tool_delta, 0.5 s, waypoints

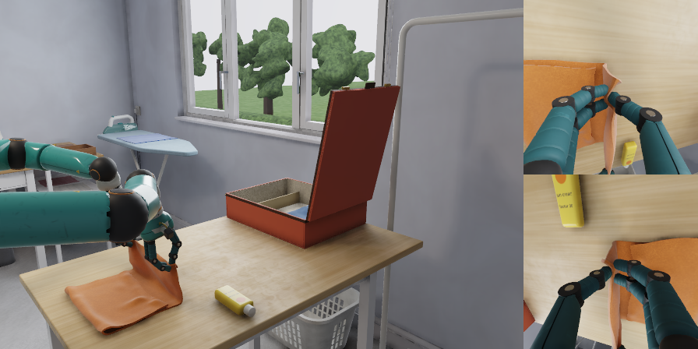R -251 506 1055, 19 97 16, -72 25 -64, 0, tips 0 -6 146, 12 12 146, -12 11 146. L -398 505 1212, 19 97 17, 73 -26 64, 0, tips 0 4 146, 12 -11 146, -12 -10 146. Base. Camera 624, 0 25 97, 100 1 0

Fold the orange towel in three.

R500500499500500500500t500529480i500479490m500480490 L500501498500500500500t500473482i500520491m500520490
